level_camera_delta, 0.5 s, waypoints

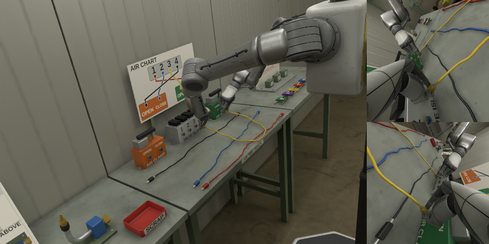R 144 660 1650, -34 91 24, -64 -4 -77, 1, tips 17 39 134, 18 63 135, 7 49 67, -11 47 60. L -6 659 1471, -29 91 28, -64 4 -77, 0, tips 17 -39 134, 18 -64 135, 7 -48 68, -12 -46 60. Base. Camera 720, -6 39 92, 99 16 0

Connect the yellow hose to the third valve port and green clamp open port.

R490500507500500500499t506535483i506465481m500500500r500499500 L491500508500500500499t506464482i507536480m500501500r500500500 B500500500
